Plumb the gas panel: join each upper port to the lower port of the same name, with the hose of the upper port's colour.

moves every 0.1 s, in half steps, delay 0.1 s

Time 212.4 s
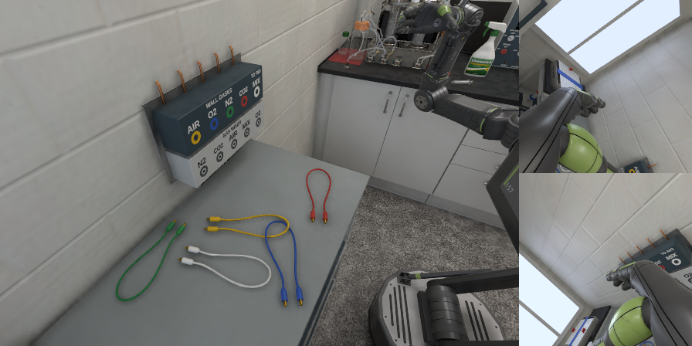C541 R602542440456504410411483543096t515488623i521606624m504606625r487607622l472604602e656618489 L606541308419494558558492581096t515512623i521394624m504394625r487393622l472396602e663582238

hold
L497500498
L490500493501500498500
R497498501 L476500485506502494500
L462502473508502491500e479520491
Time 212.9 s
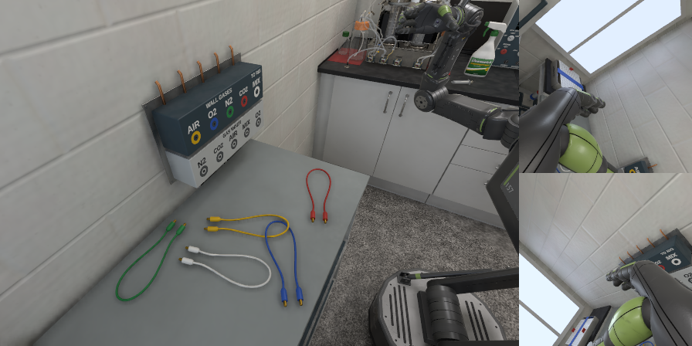C541 R602542440456504410411483543096t515488623i521606624m504606625r487607622l472604602e656619489 L605541307419494558558491581096t515512623i521394624m504394625r487393622l472396602e662583237

L445508464510504488500e472530489
R498500499 L430516457513504484500e463538488
L415526455515504481500e450544489
L401540455514506478500e443550492
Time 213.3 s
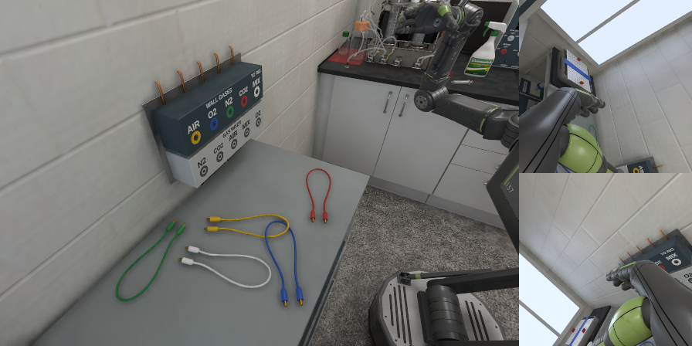C541 R602542440456504410411483543096t515488623i521606624m504606625r487607622l472604602e656618489 L593544299420497560559478577096t515512623i521394624m504394625r487393622l472396602e655589235

L390554460513508475500e437556495
L384568470510508473500e433556500
L375584484508510472500e429558507
L375598498504512472500e429558514
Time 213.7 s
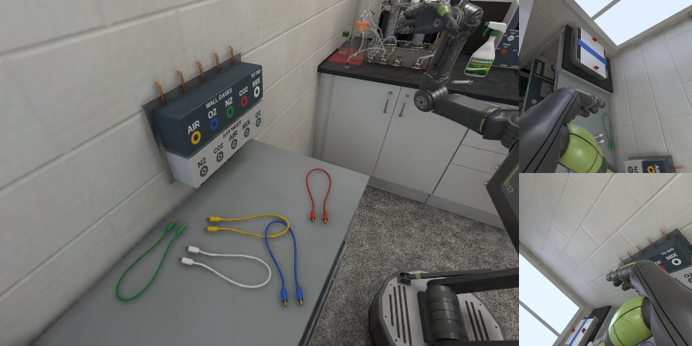C541 R602542440456504410411483543096t515488623i521606624m504606625r487607622l472604602e656618489 L569558292425506566558460571096t515512623i521394624m504394625r487393622l472396602e642601234

L383608515501512472500e433554519
Re501500503 L392612530496512473500e432550525
L405612544495514475500e433546530
L420608553492516478500e439542532
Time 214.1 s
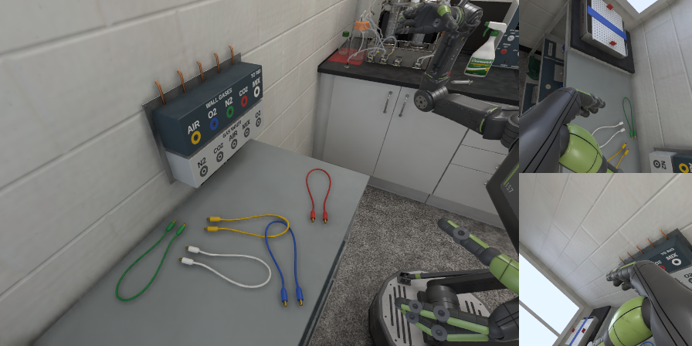C541 R601542440456504410411483543096t515488623i521606624m504606625r487607622l472604602e656618489 L545581296435521573556449565096t515512623i521394624m504394625r487393622l472396602e627613238

L435600556491514480500e445534534
L452584552489512484500e454528530
L466568545491512487500e464522527
L478550534494510491500e476516518
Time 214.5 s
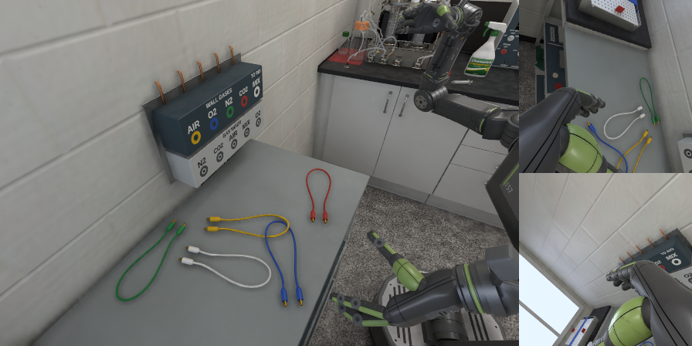C541 R601542440456504410411483543096t515488623i521606624m504606625r487607622l472604602e656618489 L532603308447534578556445562096t515512623i521394624m504394625r487393622l472396602e615621245

L489530521
L497508508498502499500
hold
L503498499
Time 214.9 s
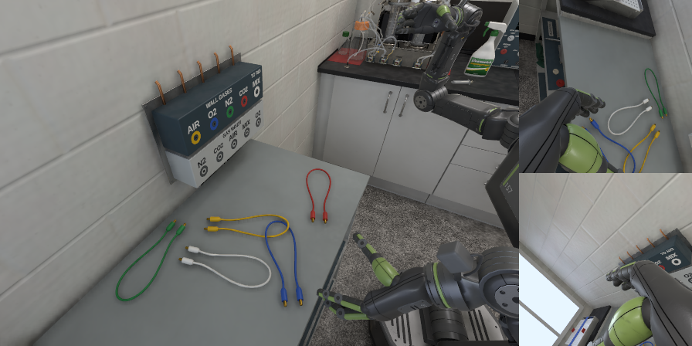C541 R602542440456504410411483543096t515488623i521606624m504606625r487607622l472604602e656618489 L529609312451538579556444561096t515512623i521394624m504394625r487393622l472396602e611623248

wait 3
L504496500
L504494500
hold
hold
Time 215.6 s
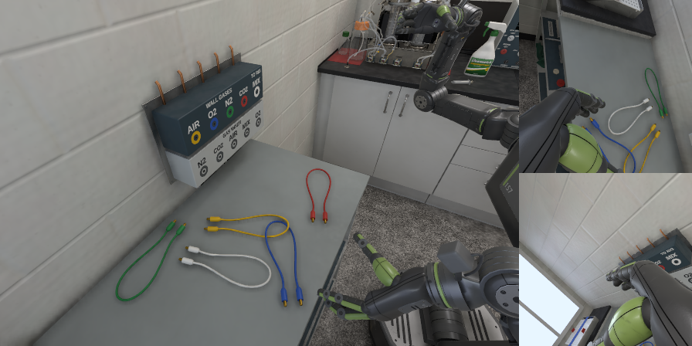C541 R601542440456504410411483543096t515488623i521606624m504606625r487607622l472604602e656618489 L530609312451538579556444561096t515512623i521394624m504394625r487393622l472396602e611623248

hold
R503492499e498494499 L503492499e500492500
R503480499e498482499 L503478499e500480500
R503464499e500466500 L503462499e500466500
R503450499e498452499 L503450499e496458502
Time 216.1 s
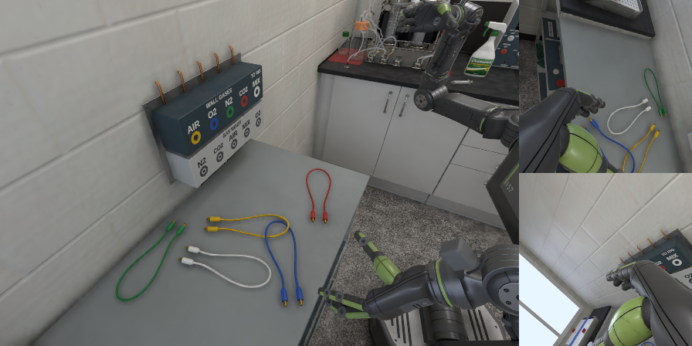C541 R601540440456504410411483543096t515488623i521606624m504606625r487607622l472604602e656617489 L530607312451538579556444561096t515512623i521394624m504394625r487393622l472396602e611621248

R503448502e497450501 L503448499e495458504
R503456502e498458499 L502456501e496460502
R503458499e500460500 L502458501e499462502
R503456499e500458500 L503454499e500458500
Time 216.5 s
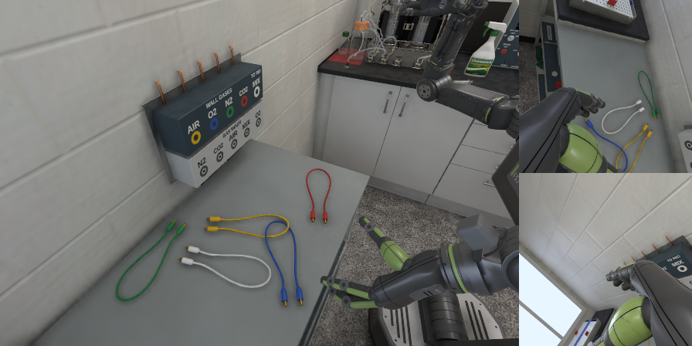C541 R601530440456504410411483543096t515488623i521606624m504606625r487607622l472604602e655607489 L530597312451538579556444561096t515512623i521394624m504394625r487393622l472396602e610612248

R504458500e500460500 L503456499e501456498
R504464500e500466500 L503464499e501462498
R503470499e502472501 L503470499e503470499
R503480499e504482500 L503482499e508474495
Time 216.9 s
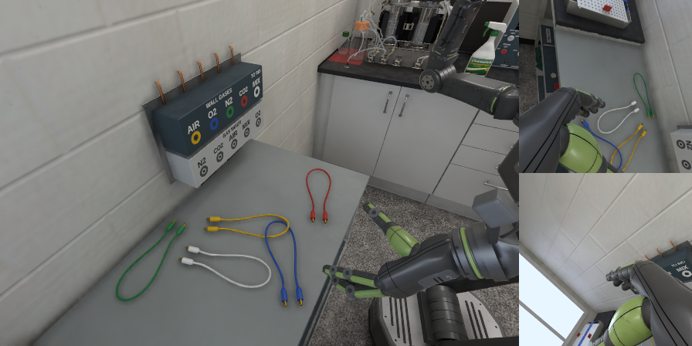C541 R601521440456504410411483543096t515488623i521606624m504606625r487607622l472604602e655598489 L530588312451538579556444561096t515512623i521394624m504394625r487393622l472396602e610603248

hold
hold
hold
hold
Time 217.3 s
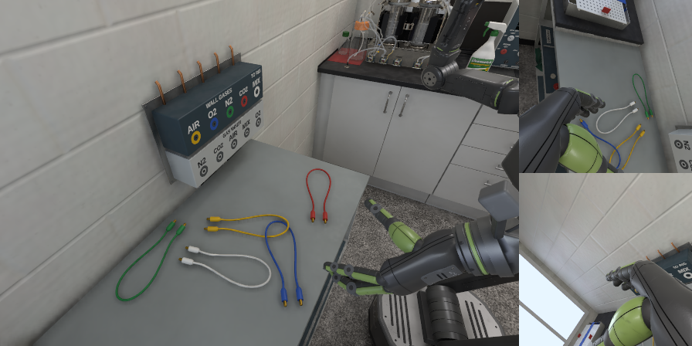C541 R601519440456504410411483543096t515488623i521606624m504606625r487607622l472604602e656596489 L530586312451538579556444561096t515512623i521394624m504394625r487393622l472396602e611600247

hold
B502503498
B506510492
B512519484
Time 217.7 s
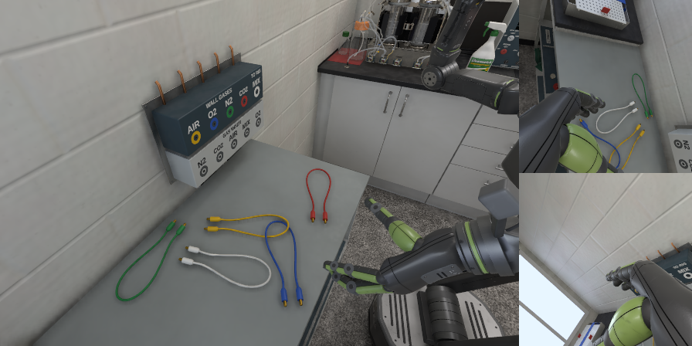C541 R602519441456504410411483543096t515488623i521606624m504606625r487607622l472604602e656596489 L529586312452538579556445561096t515512623i521394624m504394625r487393622l472396602e611600247

B518528477
B524536471
B528543466
L497500498 B532548461
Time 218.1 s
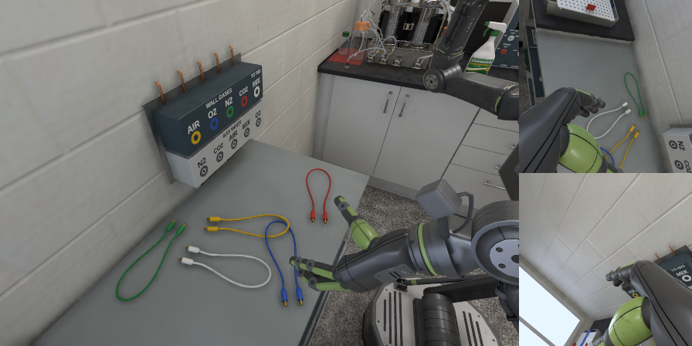C541 R596519436449504414415483550096t515488623i521606624m504606625r487607622l472604602e653596482 L514586314457538582561444557096t515512623i521394624m504394625r487393622l472396602e594600243

B535552457
B537554455
B538556454
B538556454
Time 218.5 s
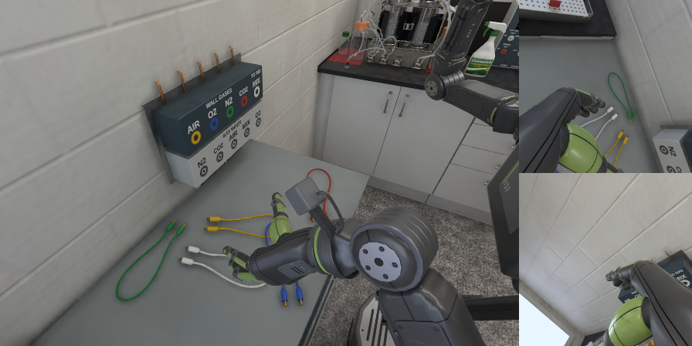C541 R585519429438504421422483560096t515488623i521606624m504606625r487607622l472604602e649596468 L488586319469538587568444548096t515512623i521394624m504394625r487393622l472396602e559600239

B536554455
B535552457
B531547461
B527541467
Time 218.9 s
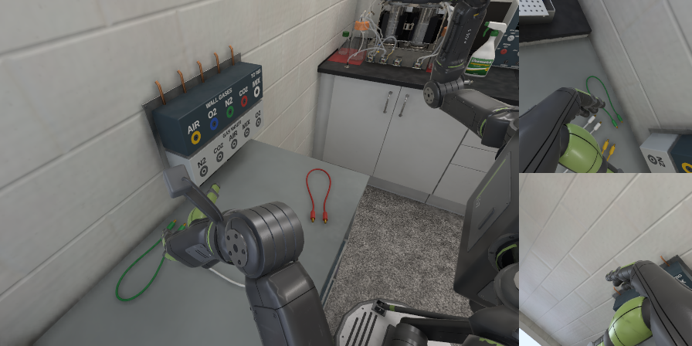C541 R572519424428504430431483570096t515488623i521606624m504606625r487607622l472604602e641596454 L462586327481538591573444539096t515512623i521394624m504394625r487393622l472396602e521600239

B523534472
B517526478
B512518484
B506510492
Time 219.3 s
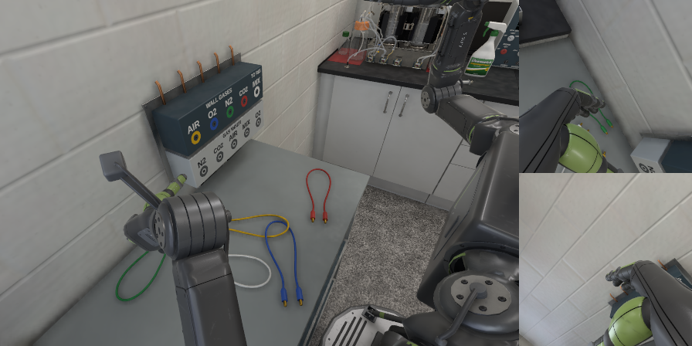C541 R564519422423504436437483576096t515488623i521606624m504606625r487607622l472604602e635596444 L446586335488538592576444533096t515512623i521394624m504394625r487393622l472396602e494600243

hold
hold
hold
hold
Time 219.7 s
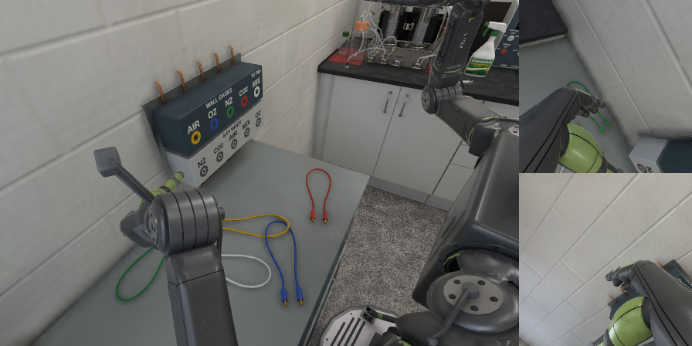C541 R565519422423504437437483576096t515488623i521606624m504606625r487607622l472604602e634596444 L447586335488538592577445532096t515512623i521394624m504394625r487393622l472396602e493600243

R496500500
hold
hold
hold
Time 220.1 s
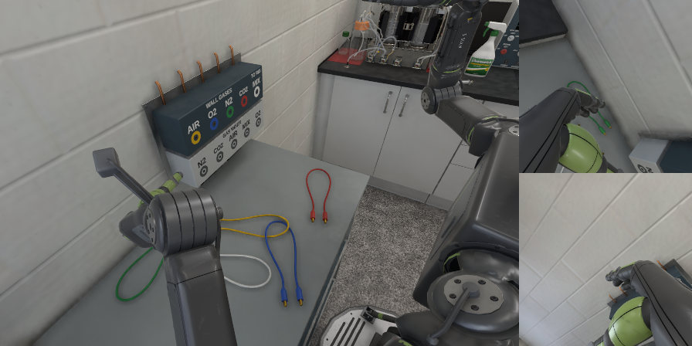C541 R564519422423504437437483576096t515488623i521606624m504606625r487607622l472604602e634596444 L446586335488538592576444532096t515512623i521394624m504394625r487393622l472396602e493600243

hold
hold
R501498498
R499498494497496501500
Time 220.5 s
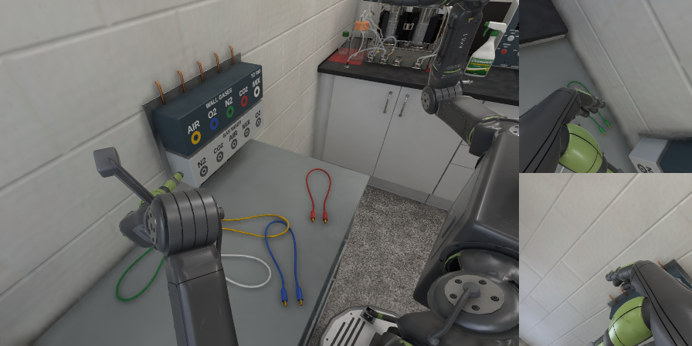C541 R565519422423504437437483576096t515488623i521606624m504606625r487607622l472604602e634596444 L446586335488538592577444532096t515512623i521394624m504394625r487393622l472396602e493600243

R499500487494492501500e503504499
R499500480490486501500e503504499
R498498470487482501500e500504500
R497498465483476501500e500508500
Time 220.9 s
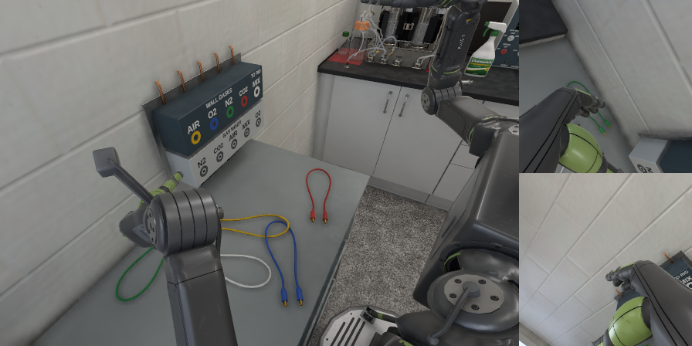C541 R564519419428500431432487572096t515488623i521606624m504606625r487607622l472604602e634596444 L446586335488538592577444532096t515512623i521394624m504394625r487393622l472396602e493600243

R497498460476470501500e498510499
R499498457469466499500e501510498
R500496455465462499500e506512499
R505492456459460497500e506514499
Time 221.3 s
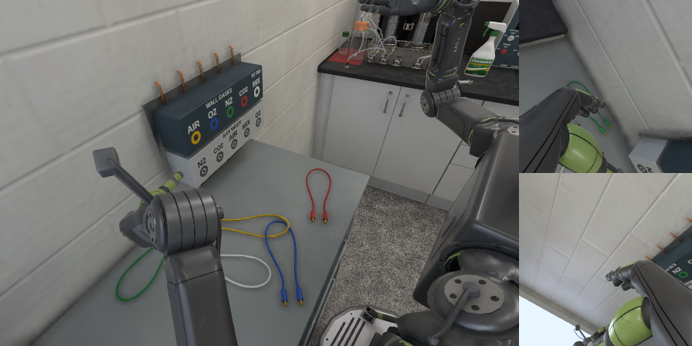C541 R563518409445485418417500556096t515488623i521606624m504606625r487607622l472604602e634598444 L446586335488538592576444532096t515512623i521394624m504394625r487393622l472396602e493600243

R507490459453456496500e501516498
R509486468445452493500e504516498
R507484478438450489500e504520498
R507480490432450487500e502518497
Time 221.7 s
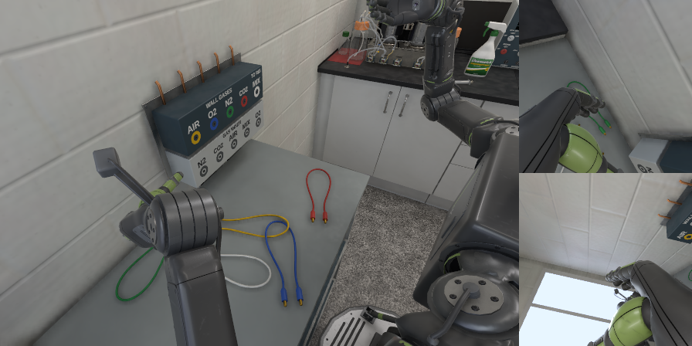C541 R565515402472454416404519521096t515488623i521606624m504606625r487607622l472604602e635601443 L446586335488538592577444532096t515512623i521394624m504394625r487393622l472396602e493600243

R501480506425450483500e502520497
R495482523419450478500e502520497
R485490538415450474500e505520496
R473500554409450468500e503520495
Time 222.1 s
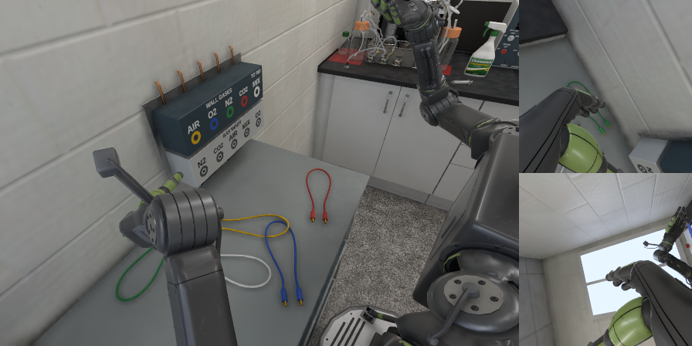C541 R565510405489415449409530470096t515488623i521606624m504606625r487607622l472604602e636605443 L446586335488538592576444532096t515512623i521394624m504394625r487393622l472396602e493600243

R458516568406452465500e506522494
R444536576402454460500e506522494
R430558579398456456500e506520494
R422582576397458453500e504520493
